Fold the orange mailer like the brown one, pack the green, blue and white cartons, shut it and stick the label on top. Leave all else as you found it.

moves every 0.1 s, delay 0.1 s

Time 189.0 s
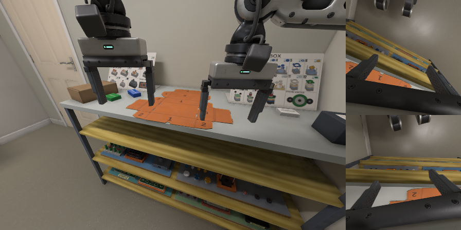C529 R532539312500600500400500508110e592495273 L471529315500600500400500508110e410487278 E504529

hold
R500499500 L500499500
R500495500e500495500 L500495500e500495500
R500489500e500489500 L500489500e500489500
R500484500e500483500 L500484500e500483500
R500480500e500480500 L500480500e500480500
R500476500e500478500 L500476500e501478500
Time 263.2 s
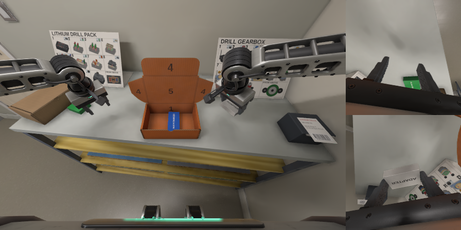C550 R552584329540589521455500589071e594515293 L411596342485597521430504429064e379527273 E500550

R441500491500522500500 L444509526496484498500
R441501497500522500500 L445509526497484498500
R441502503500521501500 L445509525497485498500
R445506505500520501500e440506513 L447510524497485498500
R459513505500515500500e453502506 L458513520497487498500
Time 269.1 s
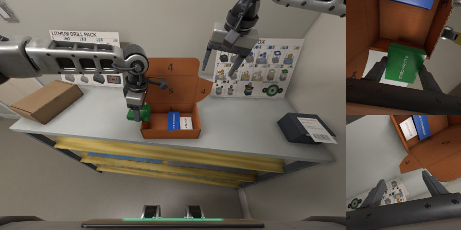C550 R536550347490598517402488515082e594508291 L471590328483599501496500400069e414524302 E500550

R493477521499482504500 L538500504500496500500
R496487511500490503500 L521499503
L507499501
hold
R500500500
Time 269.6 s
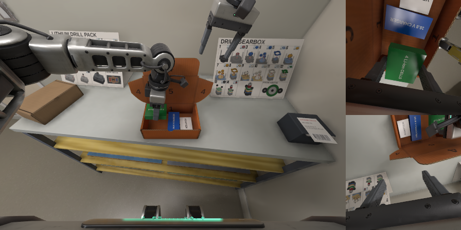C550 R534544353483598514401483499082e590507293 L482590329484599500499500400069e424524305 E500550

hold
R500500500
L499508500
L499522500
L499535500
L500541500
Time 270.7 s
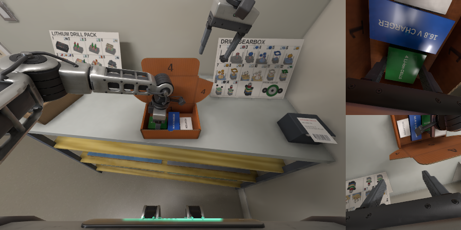C550 R534544353484598514401484499082e590507293 L481613329483599500499500400069e426537306 E500550

hold
R496500500500498500497 L500500500500500500510
R492500500501497500496 L500497500
R490500500501496500500 L500483500
R490500500501496501497 L500466500500502500500
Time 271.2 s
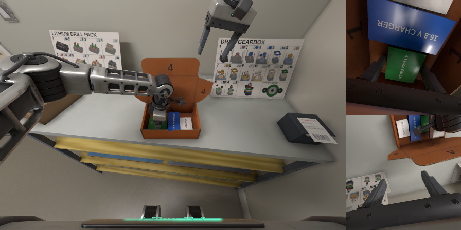C550 R531544353483598514401484495078e588507294 L481610329483599500499500400079e425535306 E500550

R489500501501496501500 L497456500501509500500
R487500500501496501497 L494457499501517501500
R485500500501495501500e492497503 L491468498501524502500
R485500500501495501497 L490481498502529502500
R486499501501495501500 L490491498502531502500
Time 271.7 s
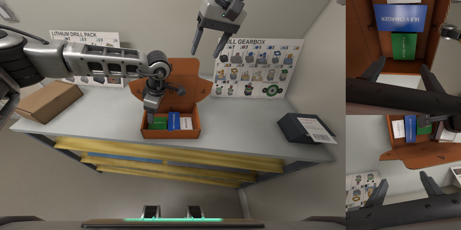C550 R524544353480597514403482487069e585506296 L478592329483598509466502406079e419524304 E500550

R486500501501494501497 L490495497502530502500
R486500501501494501500 L490497497502530502500e487493494
R485500500501495501497 L491499498502530503500e484493493
R486500500501495501500 L491501498502531502500e486497493
R487500500501495501497 L491503497502531502500e482497491
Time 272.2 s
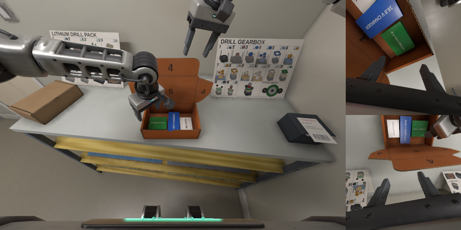C550 R516544353477596514405481476063e580507298 L473591327488597521420503440079e411522300 E500550

R487500500501495501500 L491504497502530502500e483500491
R488500500501496501497 L491507497502530502500e482502490
R490500501501497501500 L492514497502530502500
R492500500501497501497 L492520497502528502500
R493500500501497501500 L494526498501520502500
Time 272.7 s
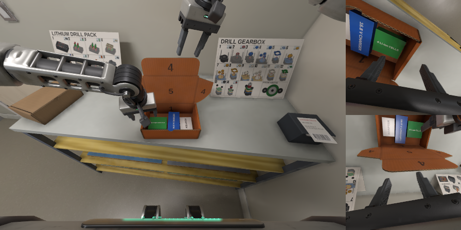C550 R511544353474596514407480469054e577507299 L468596326498596529400501490079e402523295 E500550

R493500500501498500497 L497528498500511501500
R496500501500499500500 L499519499500505500500
R499500500500499500497
L500501500
R500500500500500500497
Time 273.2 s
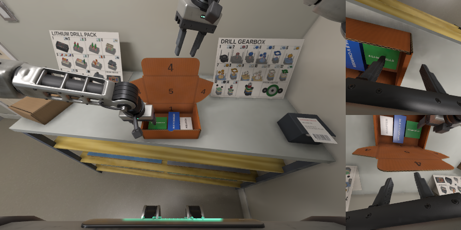C550 R509544353474596513408480467048e576507300 L467604325501596530400500501079e401527295 E500550

L500500500
hold
L501500500500500500460
R500500497 L501500500500500500460
R500500493 L500500499500499500460
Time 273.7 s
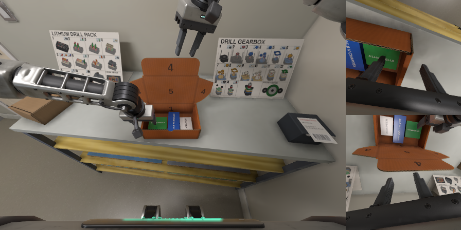C550 R509544353474596513408480467045e576507300 L468604325501596529400500501049e401527295 E500550

R500500488 L500500499500499500460
R500500482 L500500500500500500468
R500501475500500499500
R501503473
R501502482500500499500
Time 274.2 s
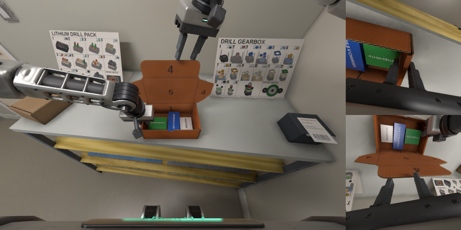C550 R509544343475596514408481467045e582507297 L468604325501596529400500501009e401527295 E500550

R500501493
hold
hold
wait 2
R500503498500501494500
R500506496500502488500
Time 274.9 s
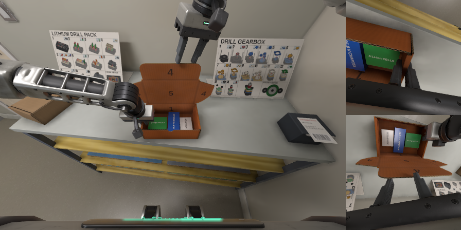C550 R509545341476596514407482467045e581506297 L468604325501596529400500501009e401527295 E500550

R500510494500502486500
R500514494499502487500
R501525497499502489500
R501538502499502491500e490507506
R501552506e492515508
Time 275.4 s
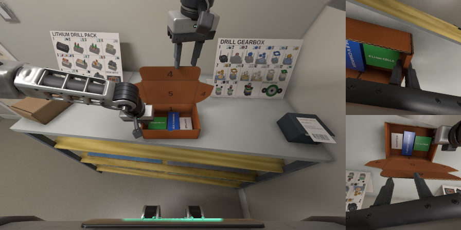C550 R508549339495599515405500468046e574504300 L467605326500596529400500501009e401528296 E500550

R501548509e495519508
R501541508e496518507
R500536509
R500529510
R501521510
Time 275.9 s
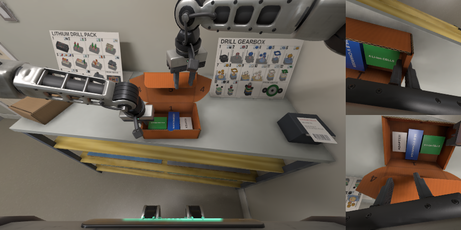C550 R509570342500599514405504470045e573512302 L468604325500596529400500500009e401527295 E500550

R501513507
R500505503
R500490497
R500475491
R500467488
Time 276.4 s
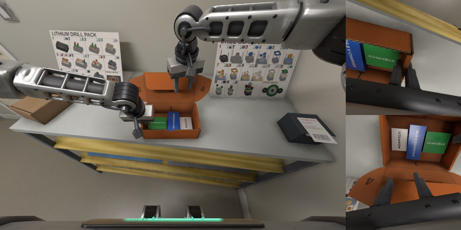C550 R509571343500599514405504471045e573511302 L468604325500596529400500500009e401527295 E500550

R500465487500499501500
R500461490500499506500
R500460492500499510500
R500473495500499508500
hold
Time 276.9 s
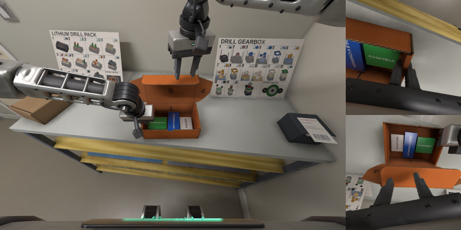C550 R509552338491599514405495469045e578505298 L468604325500596529400500500009e401527295 E500550

hold
R500500501
L500500500500500501540
R500500500 L500500500500500500540
L500500500500500500540
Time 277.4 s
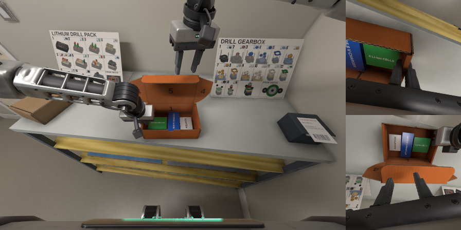C550 R509551338490598514405494469045e579505298 L468604325500596529400500500030e401527295 E500550

L500500500500500500540
L500500500500500500540
L500500500500500500516
hold
hold
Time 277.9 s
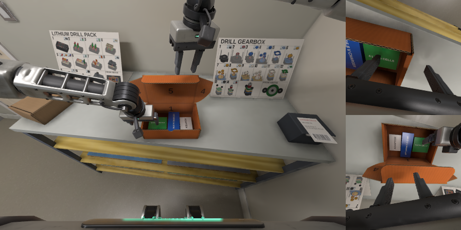C550 R509551338490598514405494469045e579505298 L468604325500596529400500500100e401527295 E500550

R501501501500499501500 L500498499
R506502505502497502500 L500486493
R511503509504494504500 L500471488500501500500
R516504513505491505500 L501457489501505499500
R519506515506489506500e524510492 L501448493501509498500
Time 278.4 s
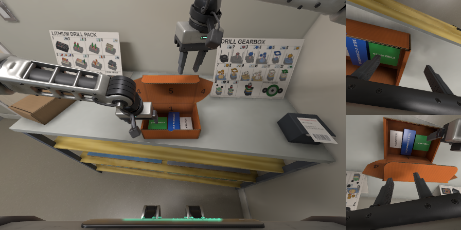C550 R513552341483597517408491461045e584508297 L468593321502595530400501504100e398522293 E500550

R519506516507489506500 L501443499501512497500
R518505516507490506500 L502442502501514497500
R516504514506491506500 L503443506501516497500e490478484
R513504511504493505500 L503446509501516496500e493481486
R507502506502496502500 L503456520501516496500
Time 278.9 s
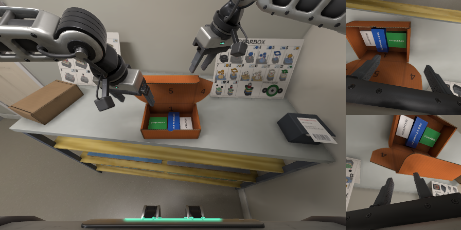C550 R522555349469592524418487444045e595514292 L469563323516594530405506529100e391510284 E500550

R502501502501498500500 L502468532501517496500
L503484545501516496500
L504495551501515497500
L503502546501513498500
L502502536502510498500
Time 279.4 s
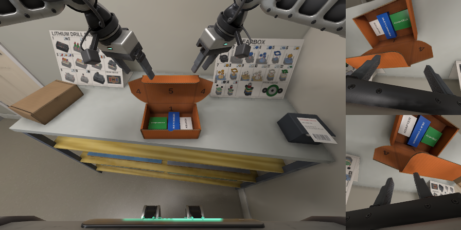C550 R522555349469592524419488443045e596515292 L471554344529592524417512555100e396512289 E500550

L500502520
L500501507
hold
L500500500500500500500
hold
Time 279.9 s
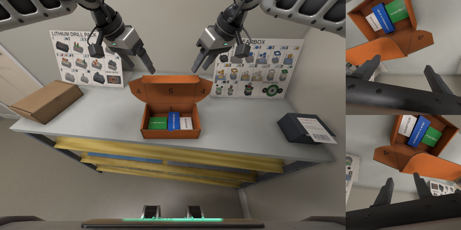C550 R522555349469592524419488443045e596515292 L471555350531592524420512558100e398514291 E500550

hold
R500503501500500501540 L500504501
R499506502499501501540 L500507502500499499500
R500507503499501501540 L500507502
R499508501499501502519 L500507500499498498500
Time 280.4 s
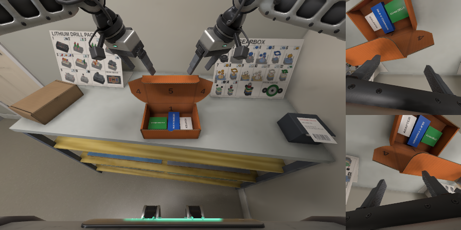C550 R522557350468592523419486443087e595516292 L471557350532592524419513558100e398515291 E500550

R499513495497506505500 L501513494497494495500e494503496
R499520489496511508500 L501520489495489492500
R500522490497511507500 L500522491497489493500
R500521494499510504500 L499522494499490496500
R498515496500516501500 L501516495499484499500
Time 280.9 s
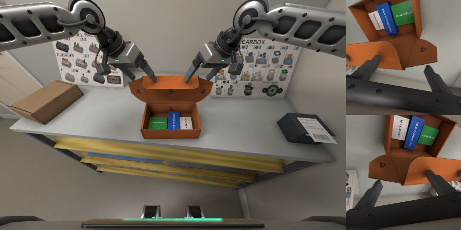C550 R522566346463589525413476457100e600521290 L471566347537589526413524544100e393519289 E500550

R496509493499522499500 L505509493498478501500
R490504491497523498500 L511504492498477502500
R484503492497520499500 L517503493497480501500
R480501494497513501500e484492510 L520501494498487499500
R481499495498507503500e486493508 L519500495498493498500
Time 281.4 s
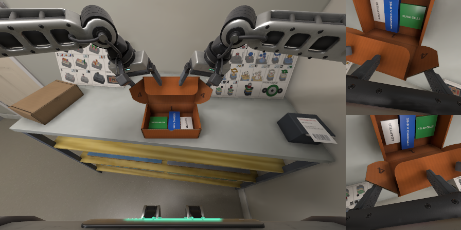C550 R517568343474591533403476491101e596518292 L476568343526590534404524510100e398515291 E500550

R487499498 L512499497499497498500
hold
R497501500499500500500 L502500500
hold
hold
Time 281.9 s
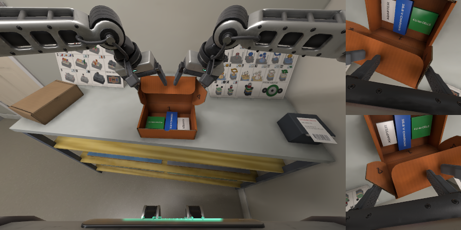C550 R514568342473590533404473494101e594517293 L479568342527590534404526507100e399515292 E500550

hold
R495501496501502501489 L496501500501504499490
R491502492502503502500 L493502499502507498500
R489502494501503501500 L498501499
R488502496 L506501498500502499500
R492503492501496502500 L507502492501504498500
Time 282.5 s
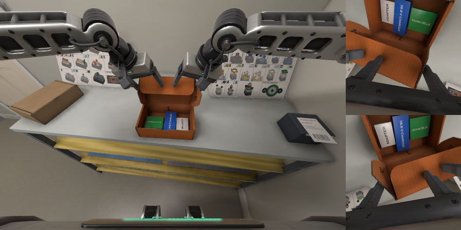C550 R511568340473589536404472497090e593517295 L477568342530589534405527514090e397517291 E500550

R496504484503491503500 L504504483502508497500
R498507476504487503500 L502507475503513496500
R498511473504485502500 L501510472504515497500
R499518469505483499500 L499517469506518500500
R499522468505482497500 L498521469505517501500e484509485
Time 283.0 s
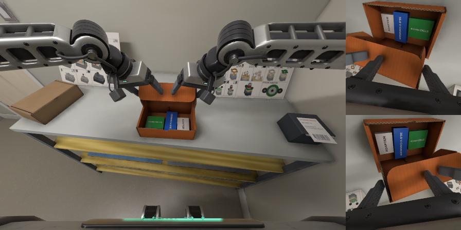C550 R510571329465586536407471478090e599520290 L477571331539586533410529532091e388521284 E500550

R499517479503487498500 L499512482498506493500e487508486
R498508493501494500500 L501499497491494483500
L501491505487488477500
R498501500 L500490508485485476500
L499491510482483480500
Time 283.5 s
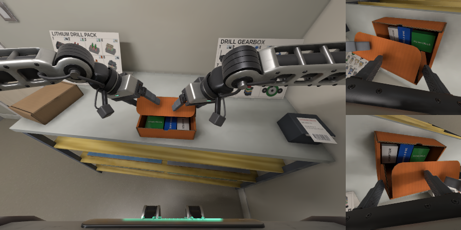C550 R510576322463586536410476464090e601522289 L476573326557578527418552525090e381526276 E500550

L499494512478481488500
L501500514474477505500
R500503500500499502500 L502507514473476519500e533474538
R507511494499499510500 L497519506486487516500e521485523
R514520487498498518500 L489531497499499505500e497506498
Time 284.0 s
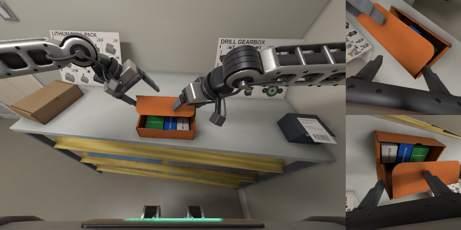C550 R510577322460584536411473463090e605524286 L476574332546587515417549472090e389521285 E500550

R515526483498498520500 L484535494501500495500
R513528483498498518500 L484531497497496488500
R508526489498498516500 L488528500494496483500
R503521494498498513500 L494522501494498481500
R493513498498500504500 L503514501497499488500
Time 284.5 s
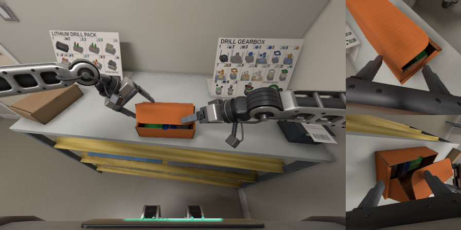C550 R516590314433568531426444462090e618537269 L469589330561578513428561467090e381533276 E500550

R485507501499503495500 L511510500500500498500
R488503504 L512511500
hold
hold
R493501505494510495500e487498518 L506510501498497506500
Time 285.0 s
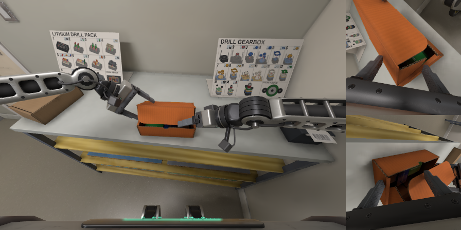C550 R513593315437570532423446465090e615539274 L471589331564575513432564466089e382533278 E500550

R489502509489520489500 L506509503497494512500
R490504509491520487500 L506509502499496512500
R492505506495513487500 L506508500502500510500
R493506503499505486500 L507508497504503511500
R493506501501499485500 L508509496505505513500e516487516
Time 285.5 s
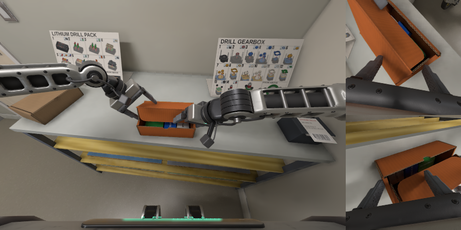C550 R511595317464586537407464494091e600537290 L472590332548587516422550463090e388527284 E500550

R494505499502495488500 L508510496504506514500e519488518
R496503499502493493500 L507510497503506514500
R496501498503492497500 L506510497503505513500
R497501498503492499500 L505509498502503511500
R496500499501494500500 L504508498501502506500
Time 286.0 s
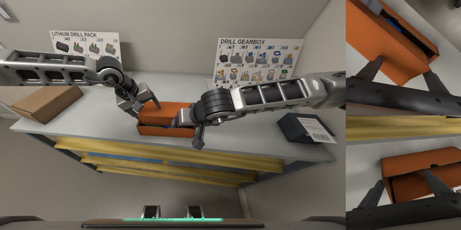C550 R510597316478590538403482485091e594535295 L474592330525595520408530473090e397521292 E500550

hold
R496499501500498502500 L503506499
hold
hold
R505498498500499502506 L495504501500505507508
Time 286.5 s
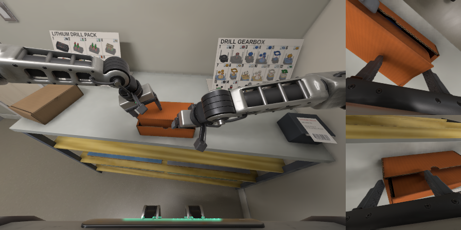C550 R511597316477590538403483482091e594535295 L474593330521596520407526474090e398521293 E500550

R515495494500500502500 L488502503501509514500
R525486491501506503500 L489504503502507516500
R528478488501512505500 L496506501502504513500
R537479490497518506500 L500507499501502513500
R546485493493521505500 L500507500501501514500
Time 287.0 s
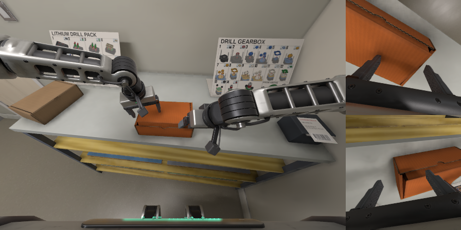C550 R521590311476588541403477493097e608532283 L471595331503598521402507483098e406518297 E500550

R552491495490522504500 L500505500500501512500
R553494495489522504500 L500504500500501508500
R553495496489522504500 L500504500500500505500
R553494496489521503500
R553495496488521503500 L500506500499500502500
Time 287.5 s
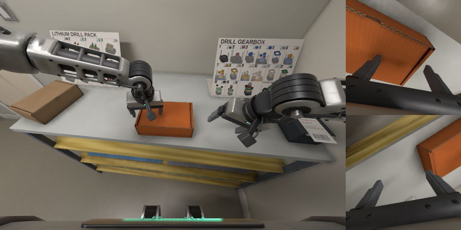C550 R549585308484593533411472536097e624530257 L471596331488597523402492484097e413517301 E500550

R553495496489522503500
R553496496492522503500
R553496496495522503500
R553498495498522502500
R553500494501522501500
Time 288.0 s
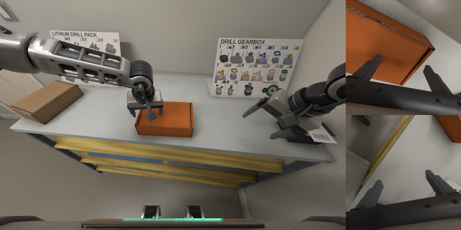C550 R577583305488596524435474572097e628530233 L471596331489597523402492484097e413517301 E500550

R553501494505522500500e497505454 Le503502502
R554501494507522499500e494507455
R554502494508522499500e492505457
R554502493508522499500e490504462
R554502493509522499500e489504466
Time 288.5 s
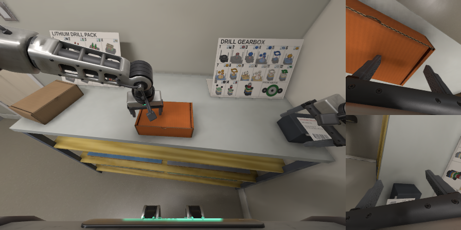C550 R606583301501593537469465588097e624532210 L471596331489597523402492484097e413517301 E500550

R553503493511522499500e488504468
R551508494516521500500e484507465 Le506499502
R547511496522520501500e481512464
R536511497523516501500e480516467
R525510498520511501500
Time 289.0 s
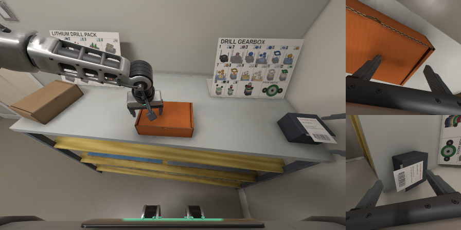C550 R632587297518579559503440580097e616537192 L471596331489597523402492484097e413516301 E500550

R513506500512506501500
hold
hold
hold
hold
hold
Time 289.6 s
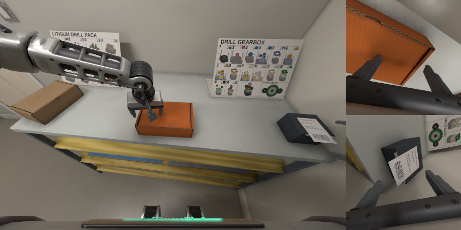C550 R637589297522570568509429570097e613540189 L471596331489597523402492484097e413516301 E500550

R501500502
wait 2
R500501501
hold
R500502502500500500477 L499504500499501502500
R501507505 L499496502495504500500
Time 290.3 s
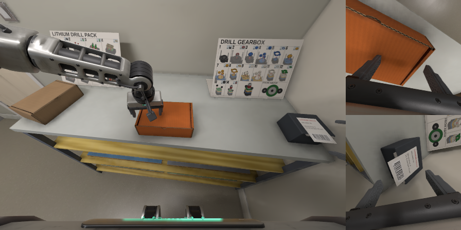C550 R637589297522570568509429570079e614540190 L471596331489597523402492484098e413516301 E500550

R502512509 L498486505491508498500
R502513510 L498476508489511496500
R502512509500499500500 L498472507488512495500
R501508505 L498474506489510495500
R500503502 L498480505491508496500
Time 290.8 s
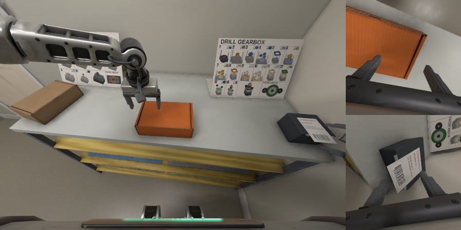C550 R638595302522570568508429570074e616541194 L470585334498600505400498503098e409514298 E500550

L499489503495505498500
hold
L500500500
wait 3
R500500499
hold
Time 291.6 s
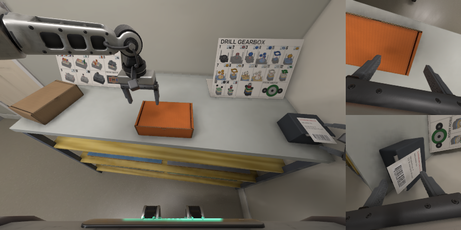C550 R638595302522570568508429570074e616541194 L470582334500600500400500508098e409514298 E500550

R500500499
hold
hold
hold
R500501500500500500460 L500500500500500500460
R500501500500500500460 L500500500500500500460
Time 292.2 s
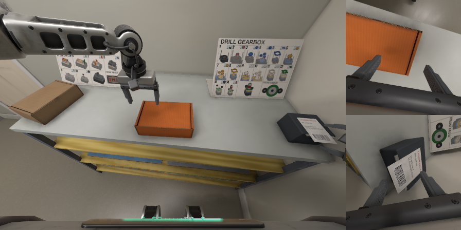C550 R638595301522570568508429570072e616541194 L470582334500600500400500508080e409514298 E500550

R500500500500500500460 L500500500500500500460
R500499500500500500460 L500500500500500500471
hold
hold
hold
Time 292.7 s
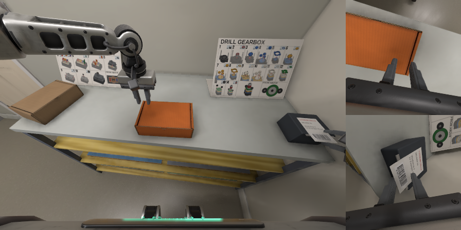C550 R638595301522570568509430570034e616541194 L470582334500600501400500508029e409514298 E500550

hold
hold
hold
R500497500
R500480503e502497503
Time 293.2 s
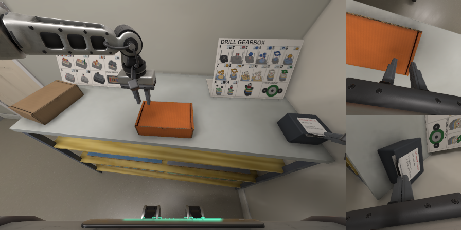C550 R638593302522569569508428569000e616541194 L470582334500600500400500508029e409514298 E500550

R499461507e503495504
R496451510500499500500e504495505
R483456512500495500500e505496508
R465470514500489500500e505498508
R452485514500485499500e505499508
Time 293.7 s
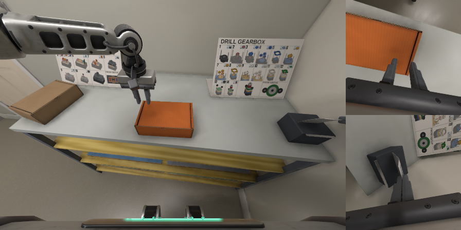C550 R631572307516570570503429570000e618539197 L470582334500600500400500508029e409514298 E500550

R446494513500483499500
R443500512500482500500
R443501511500482501500e508496514
R443501511500482501500e509498519
R443500511500482500500e510498524
